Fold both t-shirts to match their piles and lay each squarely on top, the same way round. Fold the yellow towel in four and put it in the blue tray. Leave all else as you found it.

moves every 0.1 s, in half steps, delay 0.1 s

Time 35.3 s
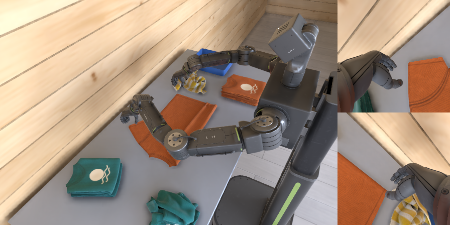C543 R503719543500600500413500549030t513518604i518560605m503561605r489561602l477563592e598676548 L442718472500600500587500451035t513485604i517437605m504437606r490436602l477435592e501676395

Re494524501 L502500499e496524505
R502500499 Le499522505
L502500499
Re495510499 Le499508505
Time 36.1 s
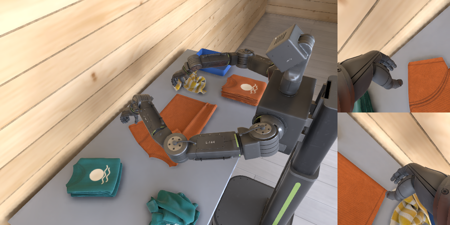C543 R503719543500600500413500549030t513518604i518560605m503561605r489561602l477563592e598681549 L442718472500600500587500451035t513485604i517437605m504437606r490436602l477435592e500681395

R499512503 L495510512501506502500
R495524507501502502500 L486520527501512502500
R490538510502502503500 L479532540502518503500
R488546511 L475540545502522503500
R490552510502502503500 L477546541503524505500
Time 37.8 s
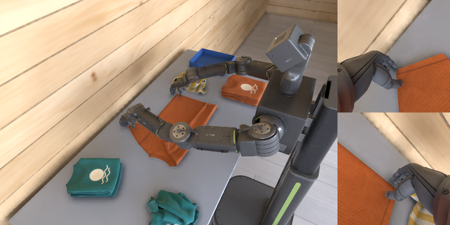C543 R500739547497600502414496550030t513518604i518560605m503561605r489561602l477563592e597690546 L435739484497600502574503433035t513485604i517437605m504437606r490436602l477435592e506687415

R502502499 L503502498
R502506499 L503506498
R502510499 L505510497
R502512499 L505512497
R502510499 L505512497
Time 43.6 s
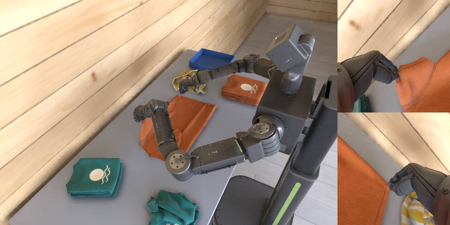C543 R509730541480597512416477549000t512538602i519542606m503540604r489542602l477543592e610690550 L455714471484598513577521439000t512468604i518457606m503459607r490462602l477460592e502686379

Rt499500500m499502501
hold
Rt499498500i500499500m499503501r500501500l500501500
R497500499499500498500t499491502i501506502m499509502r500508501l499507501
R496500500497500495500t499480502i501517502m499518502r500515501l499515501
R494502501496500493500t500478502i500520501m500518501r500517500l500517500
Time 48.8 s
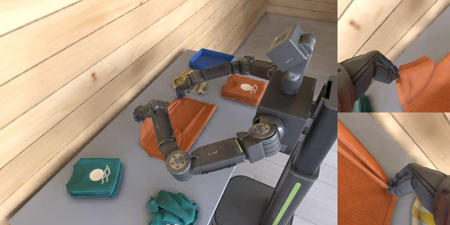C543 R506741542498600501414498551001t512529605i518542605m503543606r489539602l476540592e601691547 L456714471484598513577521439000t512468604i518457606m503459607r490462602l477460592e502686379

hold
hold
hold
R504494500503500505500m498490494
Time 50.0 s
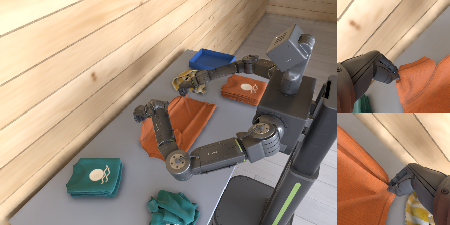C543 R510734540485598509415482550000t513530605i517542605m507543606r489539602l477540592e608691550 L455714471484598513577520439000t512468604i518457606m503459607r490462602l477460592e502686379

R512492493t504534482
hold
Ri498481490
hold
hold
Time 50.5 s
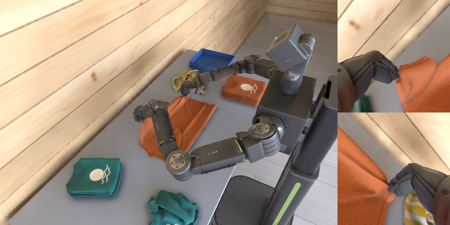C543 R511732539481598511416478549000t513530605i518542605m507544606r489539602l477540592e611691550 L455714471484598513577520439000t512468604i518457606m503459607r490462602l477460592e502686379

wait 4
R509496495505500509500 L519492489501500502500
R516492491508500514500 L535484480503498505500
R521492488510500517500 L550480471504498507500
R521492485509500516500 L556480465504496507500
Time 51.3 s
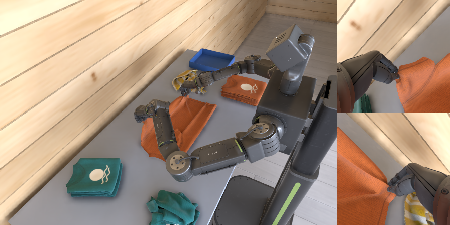C543 R512732539478597513417474549000t513530605i518542606m508544606r489539602l477540592e612692550 L457713470483598513577521440000t512468604i518457606m503459607r490462602l477460592e503686377

R521494488507500512500i497481490 L559484466506496506500e509496456
R519496489506500510500 L559488466505496504500
R519498489506500510500e515500503 L559492466505496504500
R519498489506500510500 L559496466503496505500
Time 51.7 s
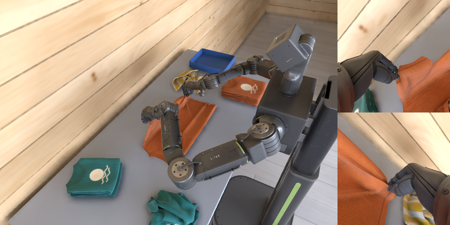C543 R515731537471594517419466548000t513531605i518542606m508544606r489539602l477540592e616693551 L466710465479596516577526442000t512468604i518457606m503459607r490462602l477460592e504686370

R519500489506500510500 L559500466504498507500
R519500489506500510500 L559504466504498507500
R519502489506500510500 L559506466506498506500
R519502489506500510500 L557510467505496504500
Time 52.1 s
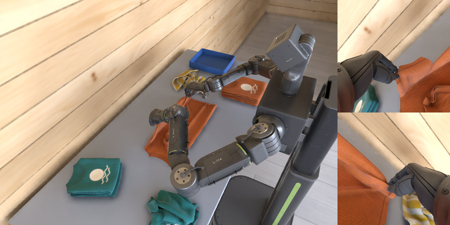C543 R518731535465592521421460547000t513531605i518542606m508544606r489539602l477540592e619693551 L475710459475595518577531444000t512468604i518457606m503459607r490462602l477460592e506687363

R519504489506500510500 L555512468505496504500
R519504489506500510500 L554516469503496505500
R517504490506500510500 L554520469504496507500
R517506490506500510500 L550524471504496507500
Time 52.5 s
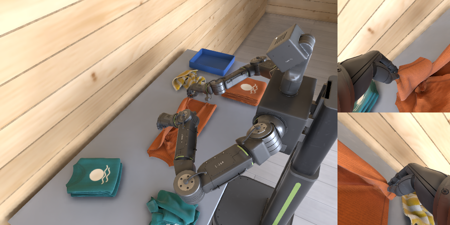C543 R520731534460589524424454545000t513531605i518543606m508544606r489539602l477540592e622695551 L484712454472594520577534447000t512468604i518457606m503459607r490462602l477460592e509688357

R517508490506500510500 L548528472504496507500
R516510491506500510500 L547530473504498507500
R514510492506500510500 L543532475504498507500
R514510492506500510500 L540534477504498507500e517512481
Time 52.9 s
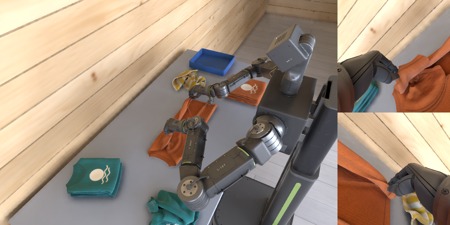C543 R523733532455585527427448544000t513531605i518543606m508544606r489539602l477540592e624697550 L492716450467592521577539449000t512468604i518457606m503459607r490462602l477460592e513691353

R512510493506500510500 L536536479504496507500
R512510493506500510500 L534538483504496507500
R510512494506500510500 L530540485503496505500
R510512494506500510500 L527542487503496505500
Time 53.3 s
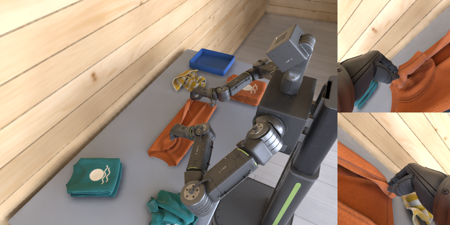C543 R524734531450582529430442542000t513531605i518543606m508545606r489539602l477540592e626699549 L497722446463590523576543451000t512468604i518457606m503459607r490462602l477460592e515694350

R509514495506500510500 L522544487506496506500
R507512496506498510500 L519542489
R505510497 L512530493503498505500
hold
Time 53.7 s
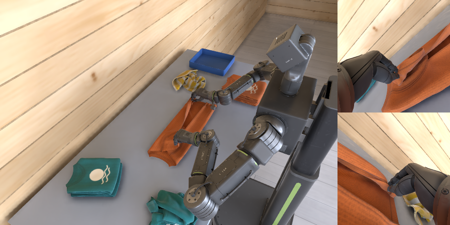C543 R525736531446578532433437540000t513531605i518543606m508545606r489539602l477540592e628701548 L501729444460588524576547454000t512468604i518457606m503459607r490462602l477460592e518697349

L503506498
hold
hold
hold
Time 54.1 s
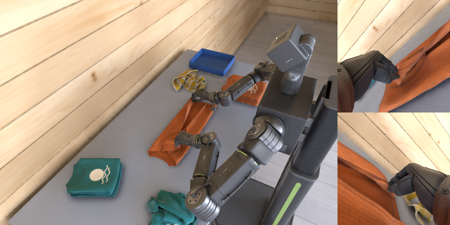C543 R526737531444577532434436539000t513531605i518543606m508545606r489539602l477540592e628702548 L501731444459588524575548454000t512467604i518457606m503459607r490462602l477460592e519699348

hold
hold
L500500500
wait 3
R499498503 L497500502
R496498505501502502500 L491500505501500502500
R492500507502502503500 L486502508
R491500505 L486502508502498503500
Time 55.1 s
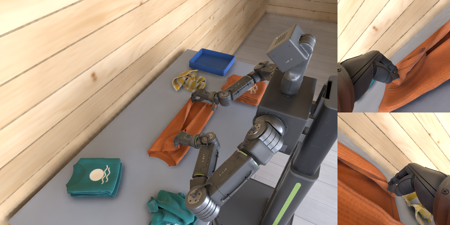C543 R525737531444576533434435539000t513531605i518543606m508545606r489539602l477540592e628702548 L500731445459588524575548455000t512467604i518457606m503459607r490462602l477460592e519699349

R490502506503500505500 L486506508
R490502506 L488508507502498503500
R490504506 L491510508
R491504505 L492512507
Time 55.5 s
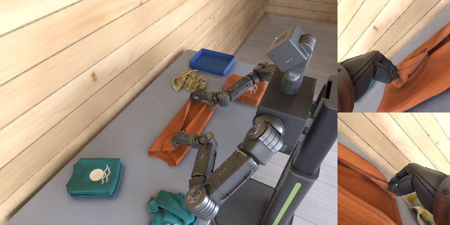C543 R523737532443575534436433538000t513531605i518543606m508545606r489539602l477540592e627703547 L498732446457587525575550456000t512467604i518457606m503459607r490462602l477460592e519700350

R493506504 L493514504
R495506503 L495514503
R497504502 L498510501
hold
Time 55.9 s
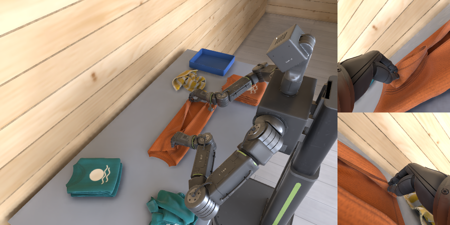C543 R522738533443575534436433538000t513531605i518543606m508545606r489539602l477540592e626704547 L497735447457587525575550456000t512467604i518457606m503459607r490462602l477460592e519701351

hold
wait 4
R505500497 L505500497
R509500495 L510500494
R514500492 L514500492
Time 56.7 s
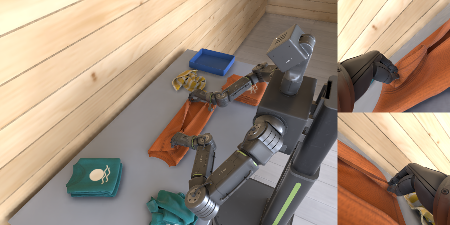C543 R522739533443575534436433538000t513531605i518543606m508545606r489539602l477540592e626704547 L497735447457587525575550456000t512467604i518457606m503459607r490462602l477460592e519701351

R516500491 L517500490
R517500490 L519500489
R517500490e506494503 L519500489
R517500490 L519500489
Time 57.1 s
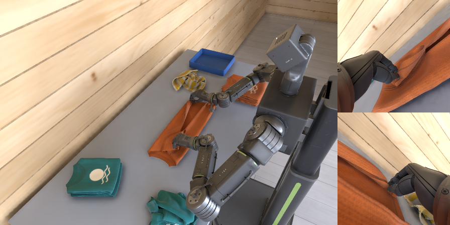C543 R524739532442574534436433538000t513531605i518543606m508545606r489539602l477540592e627704547 L499736446457587525575550456000t512467604i518457606m503459607r490462602l477460592e520702350

R516500491 L516502491
L512502493
R507500496 L507500496
hold
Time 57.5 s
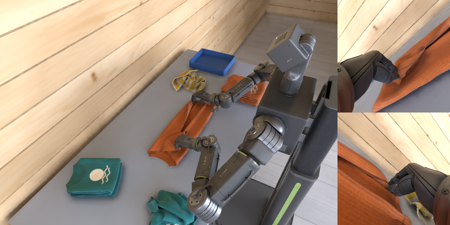C543 R526739530442574534436433538000t513531604i518543606m508545606r489539602l477540592e628703547 L501736444457587525575550456000t512467604i518457606m503459607r490462602l477460592e521702349

hold
hold
R503498498497500495500t503530484i497482491r500501500l499501500 L503498498498500497500t504471485i498518492m501511494r500499500l499499500
R505496497493500488500t502517493i499495498m496497497r500507501l498506501 L505498497497500495500t503484493i499507496m500500497r499494500l499496500e492492502
R505496497490500483500t500497499i499511501m496509499r499515501l498515501 L507496496496500493500t501504500i500489501m500487499r499484502l498484501
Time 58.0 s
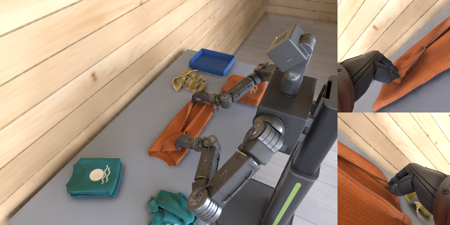C543 R526739530443575534436434538000t513531604i518543606m508545606r489539602l477540592e628703547 L502736444457587525575550456000t512468604i518457606m503459607r490462602l477460592e521702349

R505494497489500481500t500487500i500517499m497515499r500518501l500521500 L507498496495500491500t501515501i500483500m500483499r499477501l500480500
R505494497489500481500t500483500i499516498m498514499r500512499l501516499 L505496497495500491500t501518501i499483499m501486499r500483500
R507494496489500481500t499487501m499509500r501507499l502508499 L505496497495500491500t500513501i500490499m500490500r501492499l501493499
R507496496489500481500t499493500i500504500m500503500r501505499l501503499 L507496496495500491500t500504500m500496500r501498499l501496499
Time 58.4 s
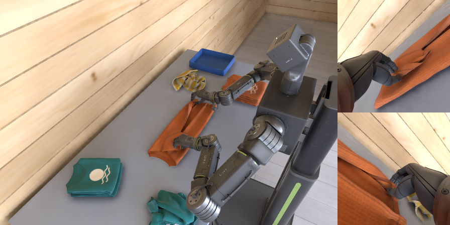C543 R527739530451582529430443542022t513523604i518557605m504558605r489556603l476559592e628701548 L503736443461589523577545455023t513478605i518443606m503444605r489441603l476441592e520700349

R507496496489500481500t499495501i500500501 L507496496495500491500
R507496496488500479500t500495501 L507496496495500491500i500501500
R507496496488500479500 L507496496495500491500
R507496496488500479500 L507498496495500491500
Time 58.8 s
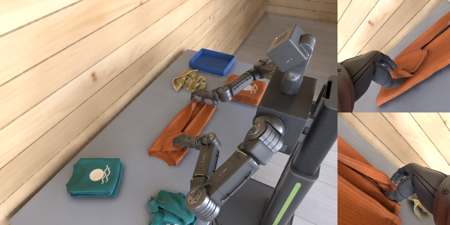C543 R528738529460588524424453545031t512518604i518561606m504561605r490561602l477562591e627699549 L504735443465592520579540453031t513482605i518439605m503440605r490439602l477437591e519699349

R507496496489498481500t500498500 L507498496494500490500
R508496493490498483500 L508496493494500490500
R509496492491500484500t500500499 L513496495496502489500
R509496492492500486500t500502500 L522492506497506488500e467456519
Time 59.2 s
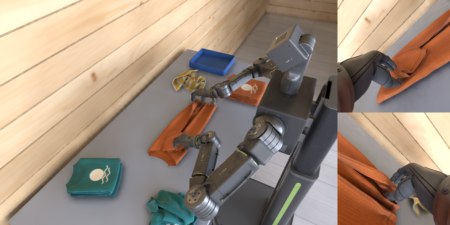C543 R530738528470594518419465547033t513515605i518561606m504561605r490561602l477562591e626696550 L505735442470594517581534452030t513482605i518440605m503440605r490439602l477437591e519698349

R511496491492500486500 L520492502495504487500e438406533
R512496493492500486500t500503500i500497500m500499500r500496500l500496500 L507492489490498487500e432380535
R515496494490500483500t500508499i500494499m500497500r500493500l500494500 L497492479488496486500e454396520
R517494493489500481500t500508499i500494499l500494500e493480508 L493488481488498486500e477432504
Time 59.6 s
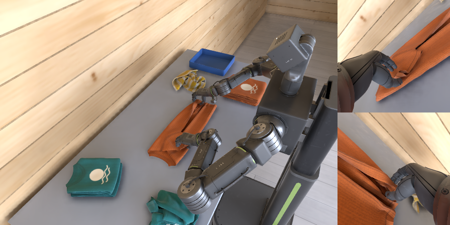C543 R531738527477596514417474549030t513517605i518560606m504561605r490560602l477562591e625695551 L508734443477596515582528450030t513482605i518440605m503440605r490439602l477437591e511688353

R520492491489498481500t500505499r500495500l500495500 L495480487488504484500
R523486491490494483500t500496500i500505500m500502500r500504500l500504500 L494472490489510485500
R527478494492490486500t500494501r500507500l500507500 L489466488489512485500
R529466497493486488500 L483458487490514487500
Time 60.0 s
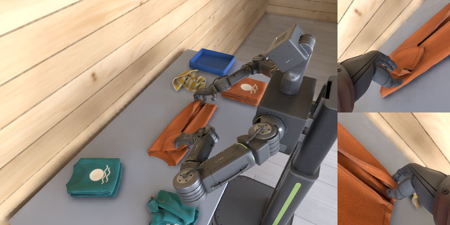C543 R534737526487599507414485549021t513523604i518556605m504559605r490554602l476556592e624692552 L507732440485598509583517448030t513482605i518440605m503440605r490439602l477437591e509678352

R531452498493484488500 L477452484490514487500
R532444500496484489500 L474448483490512487500
R533438502496486489500 L470444480493512488500
R533436504496486489500 L468444481494512490500
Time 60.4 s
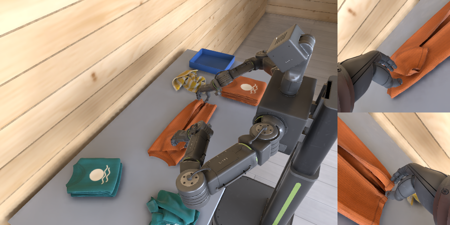C543 R539731525493600503410493543030t513518605i518561605m504561605r490561602l476563591e628686554 L503725437493600504580508441030t513482605i518440605m503440605r490439602l477437591e511672347

R531434505495488491500 L468446481494510490500
R528446505496490493500 L475454485495508491500
R518464503 L484470488
R510482501
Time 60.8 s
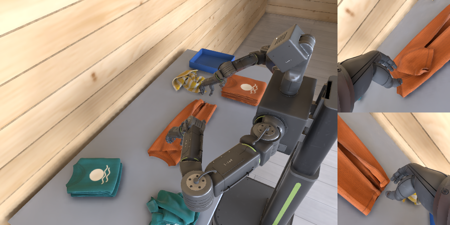C543 R544721526498600501407498536030t513518605i518561605m504561605r490561602l476563591e633680555 L499717434499600501577501436030t513482605i518440605m503440605r490439602l477437591e514667343

R504494500499498498500
hold
hold
R502498499
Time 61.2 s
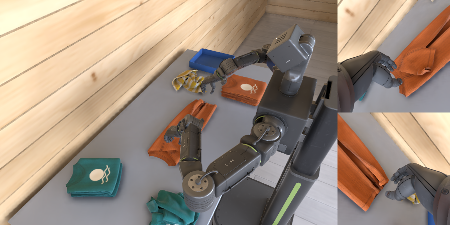C543 R545719526500600500406500535030t513518605i518561605m504561605r490561602l476563591e634679556 L498715434500600500576500435030t513482605i518440605m503440605r490439602l477437591e515667342

R502490499e498488501 L502492499e499488503
R502476499e498474501 L502476499e499472503
R502458499e498458501 L502456499e499458503
R502442499e498448501 L502440499e497448502
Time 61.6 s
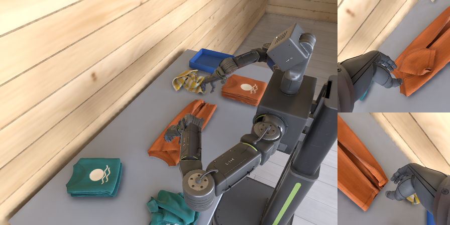C543 R545717526500600500406500535030t513518605i518561605m504561605r490561602l476563591e634677556 L497713434500600500576500435030t513482605i518440605m503440605r490439602l477437591e514665342

R502438499e497444499 L502438499e498446501
R502436499e497442499 L502436499e498442501
R502438499e497442499 L502438499e498440501
R502440499e497442499 L502440499e498440501
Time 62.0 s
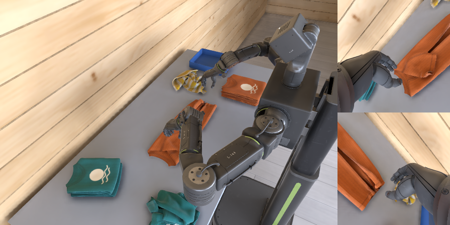C543 R545707526500600500406500535030t513518605i518561605m504561605r490561602l476563591e634669556 L498703434500600500576500435030t513482605i518440605m503440605r490439602l477437591e515656342

R502444499e497444499 L502444499e497442502
R502454499e499448498 L502454499e499448503
Re499466498 Le497464502
hold
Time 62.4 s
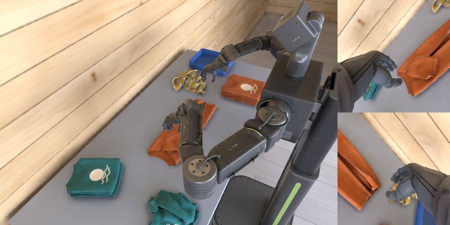C543 R545698526500600500406500535030t513518605i518561605m504561605r490561602l476563591e634660556 L497695434500600500576500435030t513482605i518440605m503440605r490439602l477437591e514647342

hold
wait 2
R502496499
hold
hold
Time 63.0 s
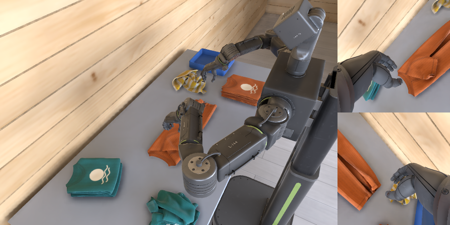C543 R545698526500600500406500535030t513518605i518561605m504561605r490561602l476563591e634657556 L498694434500600500576500435030t513482605i518440605m503440605r490439602l477437591e514645342

B500499500
R501498497 B500498501
R501498497500502500500 B499497502
R500500496 B499496503
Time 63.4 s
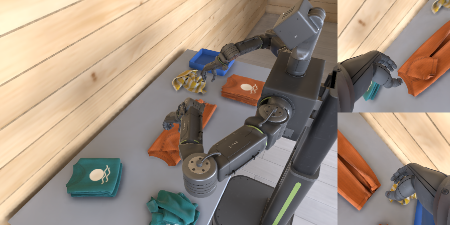C543 R545697526500600500406500535030t513518605i518561605m504561605r490561602l476563591e634657556 L498694434500600500576500435030t513482605i518440605m503440605r490439602l477437591e515645342

R500498493 B499495503
R499500491 B499494503
R497500490500502500500 B499493504
R497500490 B499492505
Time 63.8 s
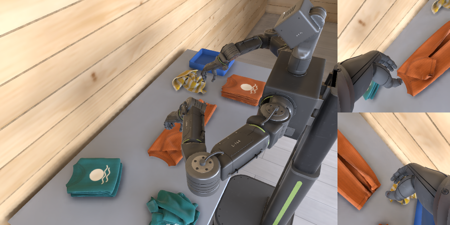C543 R545698526500600500406500535030t513518605i518561605m504561605r490561602l476563591e633658558 L499694434500600500577500436030t513482605i518440605m503440605r490439602l477437591e517645343

R496498489500504500500 B499491505
R498498488 B499491505
R497498486 B498490506
R494498485500502500500 B498489507
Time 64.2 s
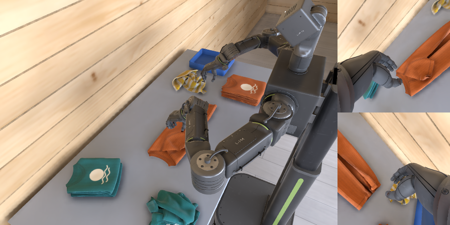C543 R545698526500600500406500535030t513518605i518561605m504561605r490561602l476563591e631659561 L501694436500600500578500437030t513482605i518440605m503440605r490439602l477437591e520645344

R496498484500504500500 B498488507
R494498485 B498487507
R493500483500504500500 B498486508
R493500481500504500500e472496499 B498486509
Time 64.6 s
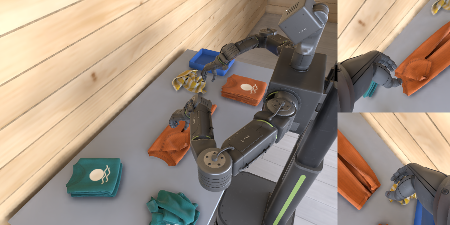C543 R545697526500600500406500534030t513518605i518561605m504561605r490561602l476563591e628660564 L505694437500600500579500439030t513482605i518440605m503440605r490439602l477437591e525645346

R493500479501506502500e470490499 B498485509
R494498479e468478498 L502498499 B498485509
R494498479500504500500e468478498 B498484509
R492498479500504500500e465472497 B497484509
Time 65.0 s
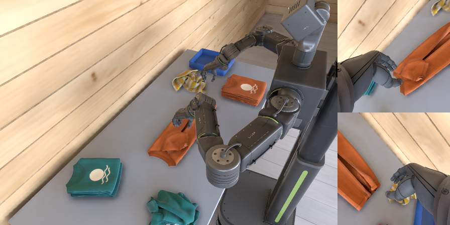C543 R545698526500600500406500535030t513518605i518561605m504561605r490561602l476563591e624659569 L508694439500600500581500441030t513482605i518440605m503440605r490439602l477437591e531645349

R491500478500506500500e467470500 B497483509
R492498479e465466497 B497483510
R492498477500506500500e463464495 B498483510
R490498478e464466494 B498483510
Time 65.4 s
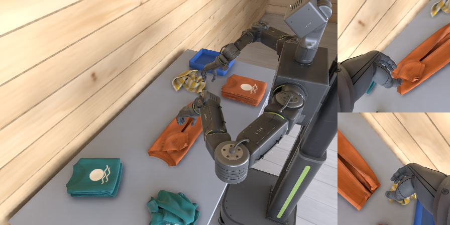C543 R545698526500600500406500534030t513518605i518561605m504561605r490561602l476563591e619654575 L513694442500600500582500443030t513482605i518440605m503440605r490439602l477437591e538645352

R489500476500506500500e461468491 B498482510
R492500477e466470491 B497482511
R492498477500506500500e462470488 B497483510
R493498477e465470489 B497483510
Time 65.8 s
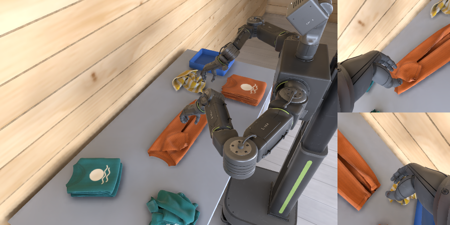C543 R545698527500600500406500534030t513518605i518561605m504561605r490561602l476563591e613649579 L516694445500600500584500446030t513482605i518440605m503440605r490439602l477437591e545645356

R490498476500506500500e462472485 B497483510
R491498478e465472482 B498483510
R492498480500506500500e468474485 B498483510
R492498479500506500500e468472482 B498483510
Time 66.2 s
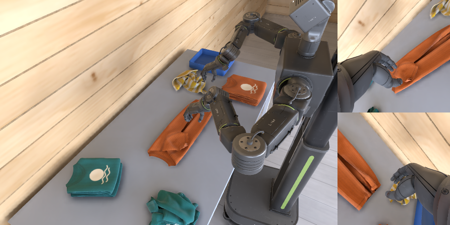C543 R545698526500600500406500534030t513518605i518561605m504561605r490561602l476563591e608644582 L521694447500600500586500448030t513482605i518440605m503440605r490439602l477437591e551645359

R492498479e466472478 B497483510
R494498479500504500500e469474479 B497484509
R494498479500504500500e472480480 B498485509
R493500479500506500500e472482480 B498485508
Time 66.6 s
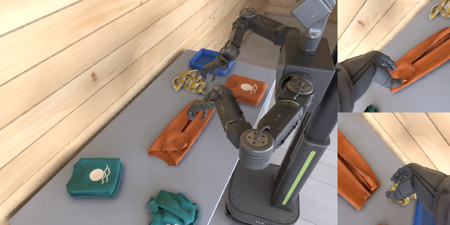C543 R545697526500600500406500534030t513518605i518561605m504561605r490561602l476563591e603640585 L525694450500600500587500451030t513482605i518440605m503440605r490439602l477437591e558644363

R491500480e475482481 B498486508
R492498482500504500500e477482482 B498486508
R494498483500504500500e480484484 B498487508
R495498485e482486485 B498488507
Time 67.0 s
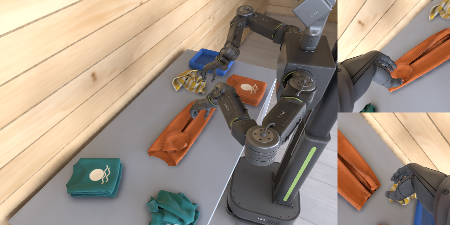C543 R545698526500600500406500535030t513518605i518561605m504561605r490561602l476563591e598637586 L527694453500600500588500453030t513482605i518440605m503440605r490439602l477437591e563645367

R495498485500504500500e483484485 B498489507
R495498485e482490483 B498489506
R496498487500504500500e485488486 B499490506
R497500489e485492486 B499491505
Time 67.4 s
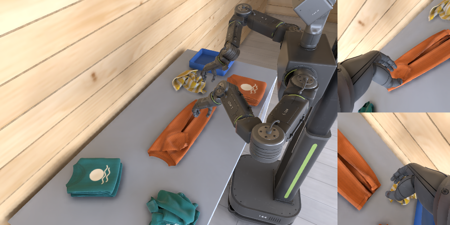C543 R545697526500600500406500535030t513518605i518561605m504561605r490561602l476563591e595634586 L530694455500600500589500455030t513482605i518440605m503440605r490439602l477437591e568645369

R497500490e487494485 B499492505
R497498490500502500500e491490490 B499493504
R500498492501502502500 B499494504
R500498492 B499495503
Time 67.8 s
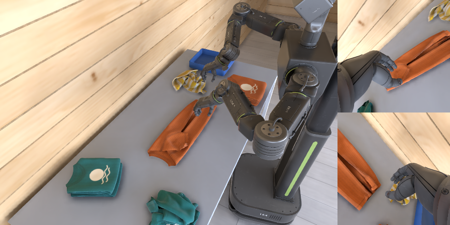C543 R545698526500600500406500534030t513518605i518561605m504561605r490561602l476563591e593633587 L532694456500600500590500456030t513482605i518440605m503440605r490439602l477437591e570645371

B499496502
R499498496500502500500 B499497501
R499500498 B500498501
hold
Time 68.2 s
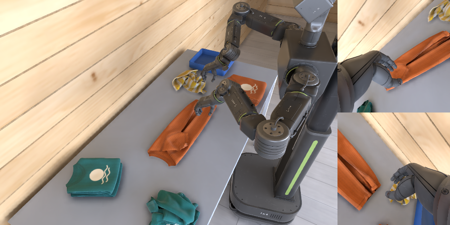C543 R545697526500600500406500535030t513518605i518561605m504561605r490561602l476563591e592632587 L533694457500600500590500456030t513482605i518440605m503440605r490439602l477437591e572645372

hold
hold
R504498499
hold
